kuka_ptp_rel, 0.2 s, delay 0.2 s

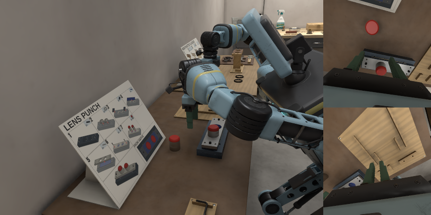R joints 25 126 31 116 130 -89 82, 399 -336 161, 0 0 -100, -68 -73 0, 15. L joints 142 9 -85 79 107 -101 52, 520 -1 114, -1 -1 -100, -34 -94 1, 70. Torso joints 285. Base. Camera 597 864 556, 4 -92 -40, -100 -2 -7

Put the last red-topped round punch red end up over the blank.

R: PTP_REL {A1 0.07, A2 0.00, A3 0.02, A4 0.05, A5 0.03, A6 -0.03, A7 0.05}
L: PTP_REL {A1 -2.31, A2 -1.77, A3 -0.79, A4 -5.99, A5 -2.39, A6 1.05, A7 -4.70}
L: GRIP(72.0)
